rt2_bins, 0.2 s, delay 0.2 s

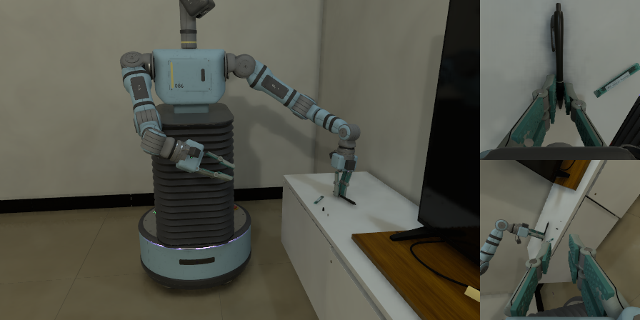R 490 99 617, -6 90 -44, 45 -37 -82, 26. L 282 547 447, 2 -10 -99, 22 -97 10, 10. Camera 1545 0 963, -95 13 -28, 13 99 0

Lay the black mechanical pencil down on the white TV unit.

0 128 128 128 128 128 128 200 128 128 128 129 128 128 255
